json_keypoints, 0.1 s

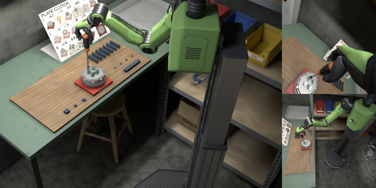R 540 -326 1162, -5 -7 -100, 86 -51 0, 49, tips 15 15 125, 23 78 125, 6 79 125, -10 40 66. Base. Camera 177 1252 2317, 3 -73 -69, -100 -8 4
{"arm": {"points": [545.2, -317.6, 1281.4, 510.1, -308.9, 1161.9, 569.1, -344.0, 1161.8], "thumb": [14.7, 14.8, 124.6], "index": [23.1, 78.2, 124.9], "middle": [6.3, 78.7, 125.0], "ring": [-10.0, 40.0, 66.1]}, "base": [0.0, 0.0, 0.000]}

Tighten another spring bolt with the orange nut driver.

{"arm": {"points": [545.8, -310.9, 1280.6, 507.3, -311.7, 1161.8, 569.5, -341.7, 1161.9], "thumb": [14.9, 14.2, 123.7], "middle": [6.3, 78.8, 125.0], "ring": [-10.0, 39.9, 66.0]}}
